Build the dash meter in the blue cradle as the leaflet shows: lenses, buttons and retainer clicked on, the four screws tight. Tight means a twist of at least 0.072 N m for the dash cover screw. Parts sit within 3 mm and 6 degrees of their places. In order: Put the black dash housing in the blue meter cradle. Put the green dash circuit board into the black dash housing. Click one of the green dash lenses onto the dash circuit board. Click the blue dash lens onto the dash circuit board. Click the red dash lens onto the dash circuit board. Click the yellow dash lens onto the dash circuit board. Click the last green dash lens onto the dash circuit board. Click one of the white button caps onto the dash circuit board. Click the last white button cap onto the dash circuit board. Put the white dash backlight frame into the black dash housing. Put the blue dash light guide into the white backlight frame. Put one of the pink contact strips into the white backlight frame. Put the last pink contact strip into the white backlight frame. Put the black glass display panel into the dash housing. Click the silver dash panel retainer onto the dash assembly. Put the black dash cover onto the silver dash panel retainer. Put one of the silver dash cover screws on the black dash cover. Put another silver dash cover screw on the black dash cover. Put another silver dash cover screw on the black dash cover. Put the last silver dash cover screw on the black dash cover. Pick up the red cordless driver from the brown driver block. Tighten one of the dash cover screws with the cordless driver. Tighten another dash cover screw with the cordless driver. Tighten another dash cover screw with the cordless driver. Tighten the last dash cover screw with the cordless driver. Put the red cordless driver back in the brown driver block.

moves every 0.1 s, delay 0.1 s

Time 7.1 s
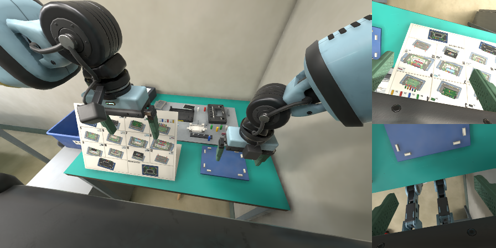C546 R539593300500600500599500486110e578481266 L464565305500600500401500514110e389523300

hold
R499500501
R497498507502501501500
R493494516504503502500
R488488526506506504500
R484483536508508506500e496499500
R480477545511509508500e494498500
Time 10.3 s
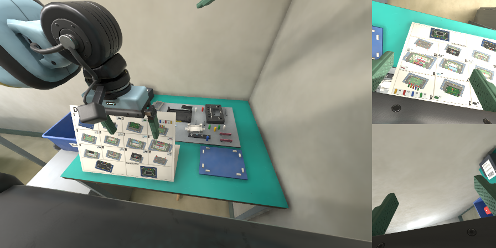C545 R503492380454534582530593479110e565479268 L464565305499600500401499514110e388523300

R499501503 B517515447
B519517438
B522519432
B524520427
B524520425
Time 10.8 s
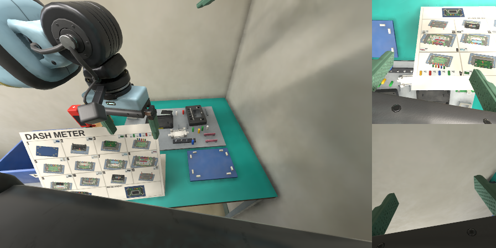C546 R503491380454533582530593479110e565479267 L464565305499600500401500514110e389523300

B524520424
B524520425
B523519429
B520517436
B517515445
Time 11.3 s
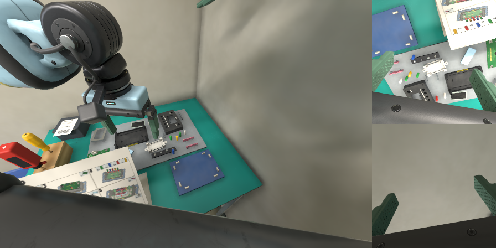C546 R503492380454534582530593479110e565479267 L464566305500600499401500514110e389523299

B514513455
B511510466
B507506478
B503502491
hold
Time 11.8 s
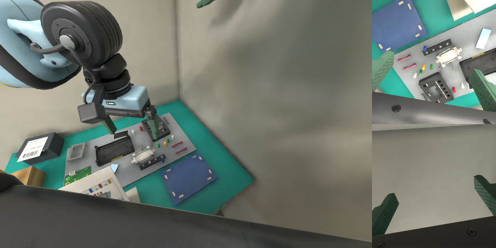C546 R503492380454534582530593478110e565479267 L464566305500600499401500514110e389523299

hold
hold
hold
hold
hold
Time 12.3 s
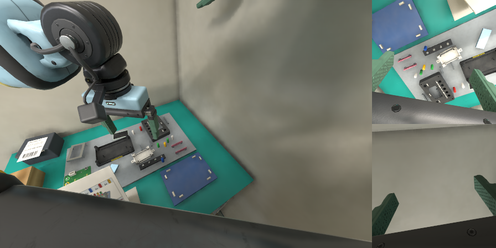C546 R503492380454534582530593479110e565479267 L464566305500600500401500514110e389523299

hold
hold
hold
L497504503500499500460
L494509507500497500460
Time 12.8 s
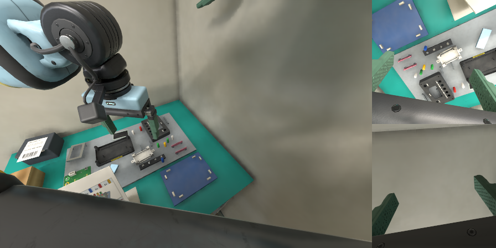C546 R503492380454534582530593479110e565479267 L464566305500600500401500513102e388524299

L489516513500494500460
L485523519500492500460
L480530525500490500460
L477534528500488500460
L476535529501488500500
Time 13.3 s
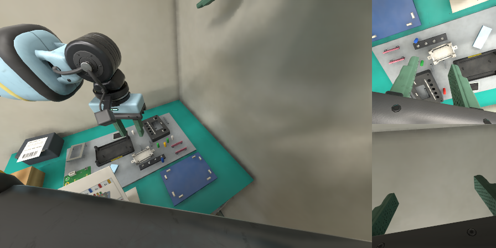C546 R503492380454534582530593479110e565479267 L455580316500600499400500497030e381533297

L476536529501488500500e487516491
L477536528501488500500e489514492
L477536529500487500500e492515494
L476535529500487500500e493515495
L476535529501488500500e495513496
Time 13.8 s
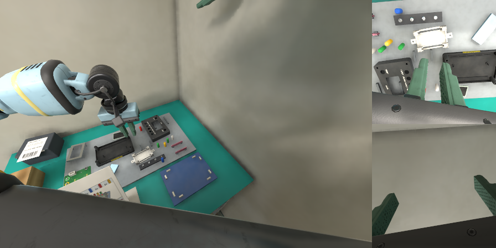C546 R503491380454534582530593479110e565479267 L442599332500600499404500474019e376541293

L476536528501488500500
L477534529501488500500
L479534527501489500500
L481532524501490500500
L487528516500493500500
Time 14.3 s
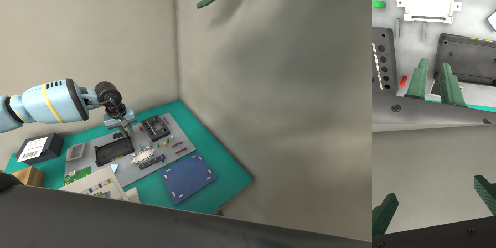C546 R503492380454534582530593479110e565479267 L430618346500600500411500454019e376549293

L493523509500496500500
L497518504501498500500
L499513502
L500507501
hold
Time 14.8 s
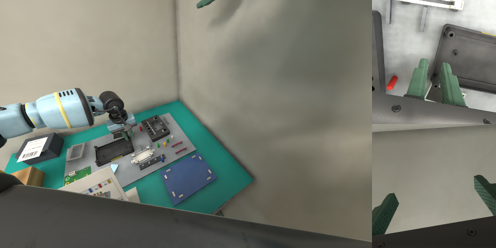C546 R503492380454534582530593479110e565479267 L428627349500600500413500450019e377552294

hold
L498503498
L497507497
L497514497
L499518499
L500517500
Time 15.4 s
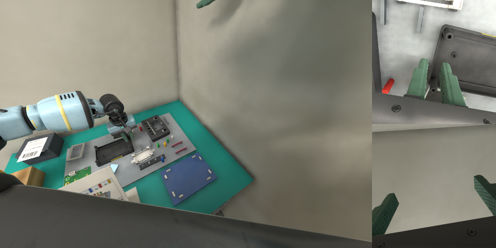C546 R503492380454534582530593479110e565479267 L427631348500600500413500450019e377555294

L500513500
L500510500
L500507500
hold
hold
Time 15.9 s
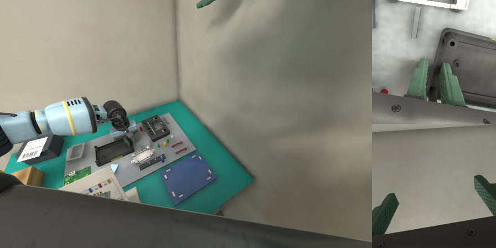C546 R503492380454534582530593479110e565479267 L427637348500600500413500450019e378557294

L500500500500500500481
hold
hold
hold
hold
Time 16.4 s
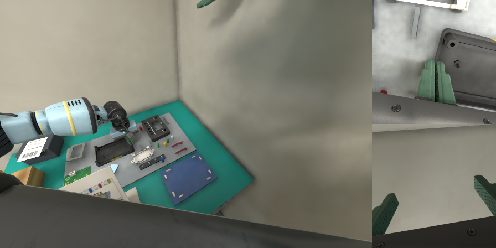C546 R503492380454534582530593479110e565479267 L427637348500600500413500450002e378557294

hold
L500494500
L500487500e499491500
L500480500
L500476500
L501475499
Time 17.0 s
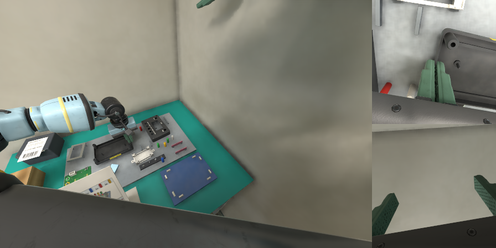C546 R503492380454534582530593479110e565480267 L427630348500600500413500450002e377553294

L505475500499500500500
L512478499
L521483497
L536489495
L548495494
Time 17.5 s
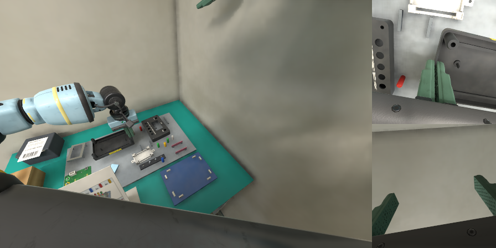C546 R503492380454534582530593479110e565480267 L437619347500600500413500450002e380550297

L554499493e529499524
L555500492e532499524
L555500489e534501522
L555499487e535501520
L554499482e536501518
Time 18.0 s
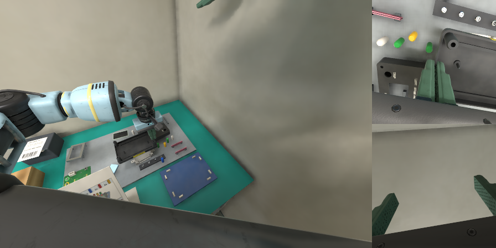C546 R503492380454534582530593479110e565479267 L466619342500600500413500450002e398550309

L552500479e536502516
L551499476e536502514
L548500472e537502511
L547500468e537502509
L545500467e538502508
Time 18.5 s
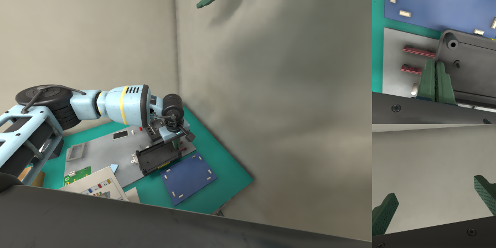C546 R503491380454534582530593479110e565479267 L493619328500600500413500450002e418551316

L543501466
L540500470
L530504477
L520510484
L510513492
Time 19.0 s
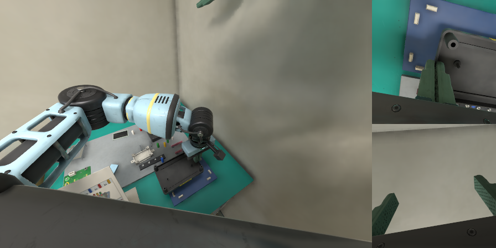C546 R503492380454534582530593479110e565479267 L511621313500600500413500450002e435553318

L504512497
L501508499
L500502500
hold
hold
L504500503
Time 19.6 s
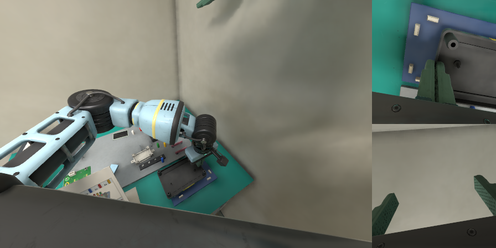C546 R503492380454534582530593479110e565479267 L512625313500600500413500450002e437556318

L509501506499500501500
L514503509499500502500
L516506511500500502500
L511510507
L504514503
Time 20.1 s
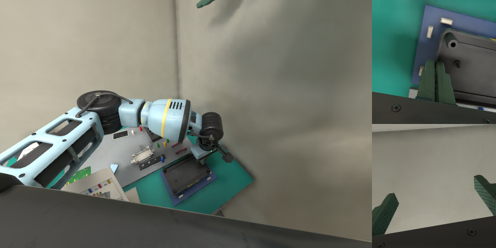C546 R503492380454534582530593479110e565479267 L518627317498600499413498450002e444557317

L500516501
L500516500
L500513500
L500510500
L500507500
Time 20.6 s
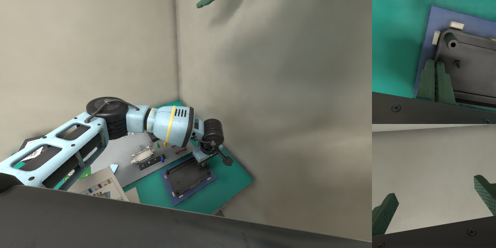C546 R503492380454534582530593479110e565479267 L519635317498600499413498450002e445562316

L500505499
hold
hold
L500501500500500500512
hold
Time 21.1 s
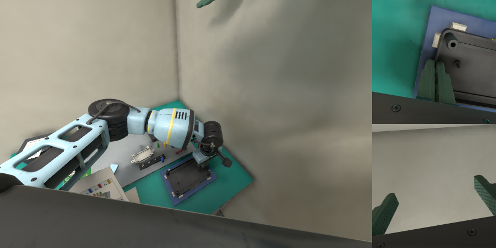C546 R503492380454534582530593479110e565479267 L519636317498600499413498450006e445562316

hold
hold
L500499500
L500494500
L500487500
L500480500
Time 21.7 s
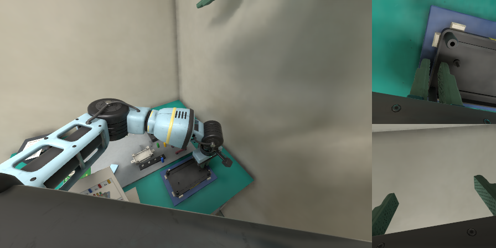C546 R503492380454534582530593479110e565479267 L519634317498600499413498450014e445561316

L499475500
L496475500
L491476501499499500509
L480481502499494500500
L468488504500488500500
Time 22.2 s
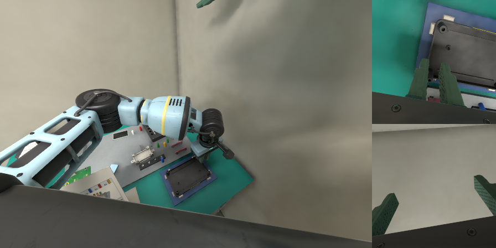C546 R503492380454534582530593479110e565479267 L514621317498600499415498447023e439554318

L456495505500485500500
L448499505500484500500
L445500505500483500500e447494492
L445500506500483500500
L445500506500483500500
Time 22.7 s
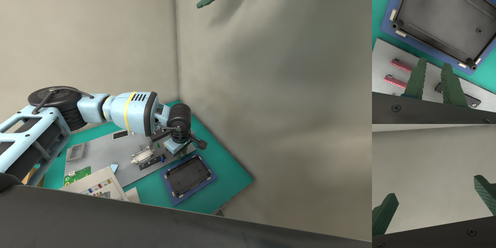C546 R503492380454534582530593479110e565479267 L488620320499600499435499424023e412552315

L445501504499483501500
L445500503500483501500
L445500502500483500500
L446500501500483500500
L446500499500483500500e457495467
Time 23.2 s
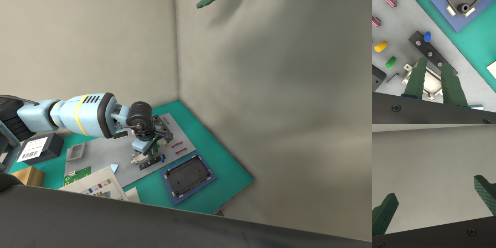C546 R503492380454534582530593479110e565479267 L458620322500600499463499407023e385551301

L445500497500483500500e460494464
L446500496500483500500
L445500494500483501500
L445500493500483501500
L446501491500483500500
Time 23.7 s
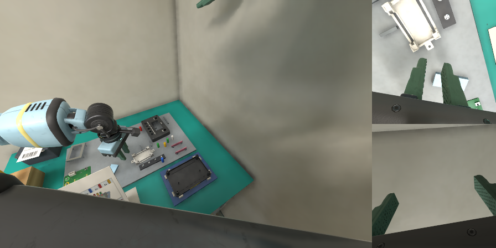C546 R503492380454534582530593479110e565479267 L428620319500600499494499400023e365550279

L447501490500483500500
L446500488500483501500
L446499487500483501500
L447500487500484500500
L447500487500484500500
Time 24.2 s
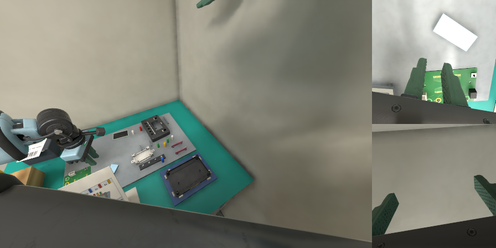C546 R503492380454534582530593479110e565479267 L399620313500600499526499403023e354548253

L448500487500483500500
L452501488500484500500e496500466
L463507491500488501500e498502477
L475513494500492501500
L486514497
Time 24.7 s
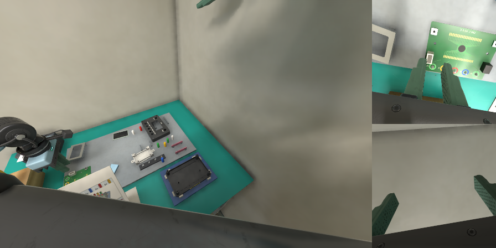C546 R503491380454533582530593479110e565479267 L377623308500600500549500413023e352548238

L494514499500499500500
L499508500
hold
hold
hold
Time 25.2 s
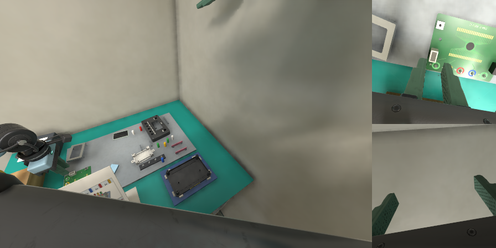C546 R503492380454534582530593479110e565479267 L375627307500600500550499413023e352548238

L501504501
L501508502
L501513501
L500517500
L500516500
L500512500
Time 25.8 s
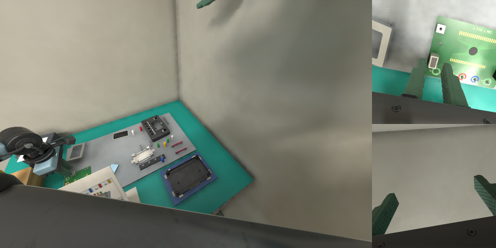C546 R503492380454534582530593479110e565479267 L376633307500600499550499413023e352548241

L500509500
L500506500
L500503500
hold
hold
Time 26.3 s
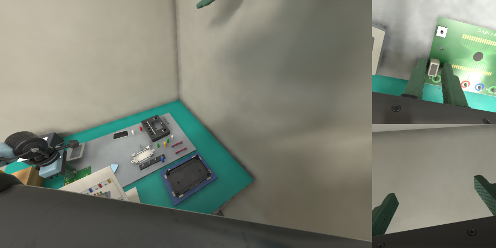C546 R503492380454534582530593479110e565479267 L376636307500600500550499413023e352549242

L500500500500501500477
hold
hold
hold
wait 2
L500494500
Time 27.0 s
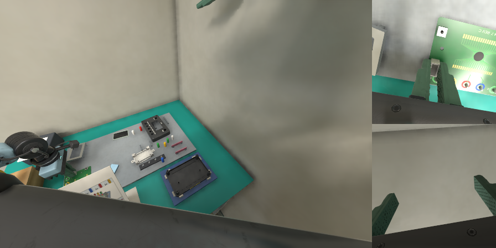C546 R503492380454534582530593479110e565479267 L376636307500600500549499413011e352549242

L500487500
L500481500
L500477500
L501475500
L503475502
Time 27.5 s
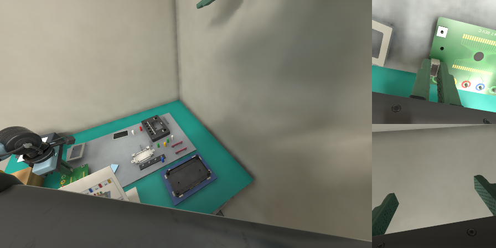C546 R503492380454534582530593479110e565479267 L376628307500600500549500413011e352548238

L510478505500502500500
L518482510500506500500
L529490517500510500500
L539496523500513500500
L546499526500515500500
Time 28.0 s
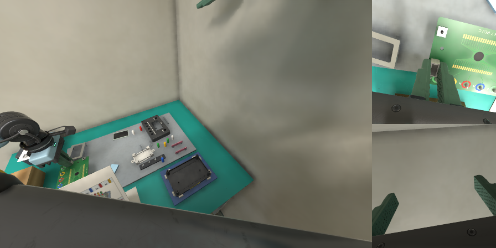C546 R503492380454534582530593479110e565480267 L386619313500600500539500408011e353548248

L548500527500516500500
L548500527500516500500
L549500527500516500500e519500550
L550500526500517500500e523498550
L550499525500517500500e526498548
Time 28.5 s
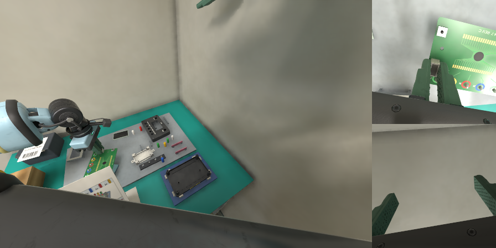C546 R503492380454534582530593479110e565479267 L412619328499600500510500400011e362549275

L551500520500517499500
L553499515500517499500
L554499510500517500500
L555500505500518500500
L555500500500518499500
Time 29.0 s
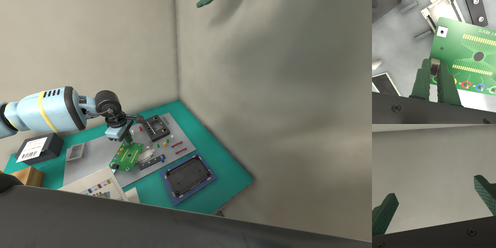C546 R503491380454534582530593479110e565479267 L440618336499600499477499403011e379549296

L555500495500518499500e536499528
L554500489500518500500
L553499484500518500500
L552500479500517500500
L550500477500516499500
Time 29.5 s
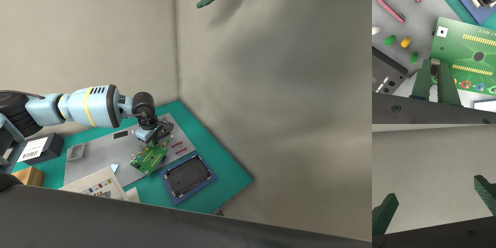C546 R503492380454534582530593478110e565480267 L469618331500600500446499416011e399550310

L550500475500516499500
L549500474500516500500e543499515
L549499473500516500500
L548500474500516500500
L544501476500515500500
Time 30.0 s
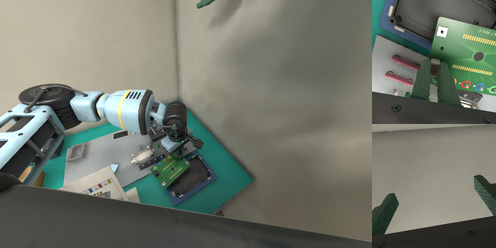C546 R503492380454534582530593479110e565479267 L496618317500600500423500436011e423551317

L538504479500513500500
L527509486500509499500
L516514492500505499500
L507514496
L502513498
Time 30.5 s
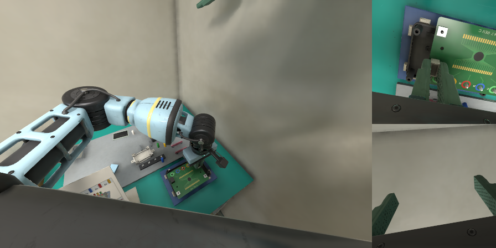C546 R503492380454534582530593479110e565479267 L512623309500600500413500450011e436555318

hold
L500502500
hold
hold
L500500506499500501500
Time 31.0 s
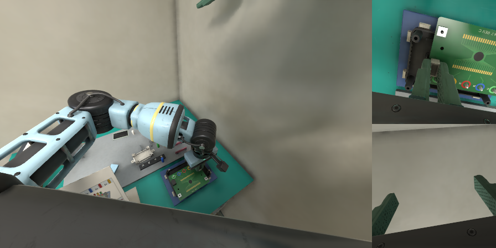C546 R503492380454534582530593479110e565479267 L512626309500600500413500450011e436556318

L499500512
L499501518
L499502521
L500507515
L500513506
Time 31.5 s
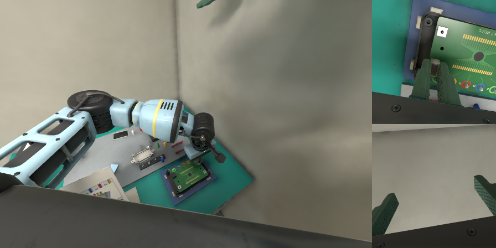C546 R503492380454534582530593479110e565479267 L512627317500600499413499450011e436557318

L500514500
L500510500
L500509500
L500508500
L500507500
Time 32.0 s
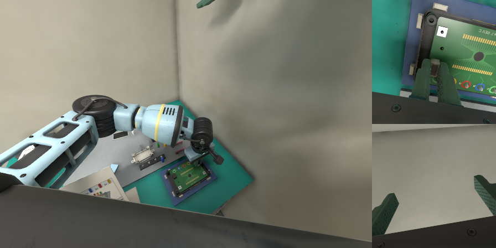C546 R503492380454534582530593479110e565479267 L512633317500600499413499450011e437560317

L500505500
hold
hold
hold
L499501500500500500510
L499501500500500500506
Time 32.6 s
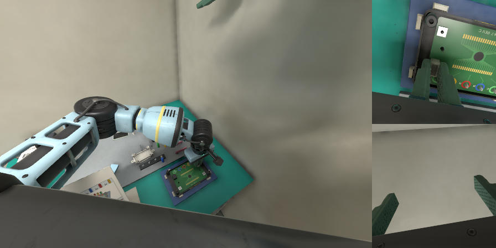C546 R503492380454534582530593479110e565479267 L512634317500600499413499450016e437561317

L500501500
hold
L500497500
L500490500
L500483500
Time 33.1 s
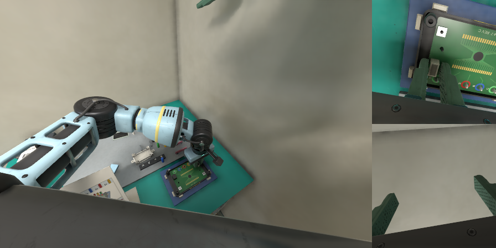C546 R503492380454534582530593479110e565479267 L512633317500600499413499450017e437560317

L499477500
L496475502500502500500
L490477506500505500500
L480483511500512500509
L467491518500521500500
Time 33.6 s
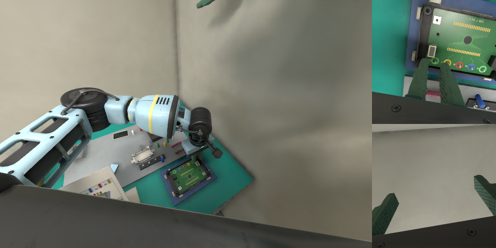C546 R503492380454534582530593479110e565479267 L507621320500600500409500459022e431553318

L457496522500527500500e461490496
L452499525500529500500
L450500527500530500500
L450501527500531501500
L451500527500531501500
